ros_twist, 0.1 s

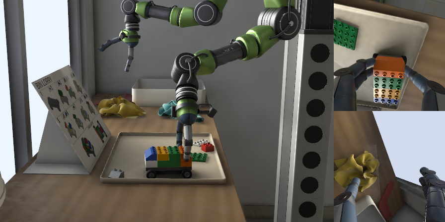R 623 -370 253, 58 -4 -81, 78 -25 57, 126, tips 0 -75 146, 12 74 147, -12 74 147. L 327 400 70, 2 -2 -100, -10 99 -2, 57, tips 0 37 144, 12 -37 146, -12 -37 146. Base. Camera 360 1599 453, 2 -98 -22, -100 -2 1

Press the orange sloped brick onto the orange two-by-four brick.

right_twist: {linear: {x: 0.001, y: 0.004, z: 0.001}, angular: {x: 0.00, y: 0.00, z: 0.00}}
right_gripper: {position: 0.126}
right_thumb: {thumb_x: 0.000, thumb_y: 0.000, thumb_z: 0.000}
right_index: {index_x: 0.000, index_y: 0.000, index_z: 0.000}
right_middle: {middle_x: 0.000, middle_y: 0.000, middle_z: 0.000}
left_twist: {linear: {x: 0.001, y: 0.003, z: -0.002}, angular: {x: 0.00, y: 0.00, z: 0.00}}
left_gripper: {position: 0.042}
left_thumb: {thumb_x: 0.000, thumb_y: 0.000, thumb_z: 0.000}
left_index: {index_x: 0.000, index_y: 0.000, index_z: 0.000}
left_middle: {middle_x: 0.000, middle_y: 0.000, middle_z: 0.000}
cmd_vel: {linear: {x: 0.000, y: 0.000}, angular: {z: 0.00}}
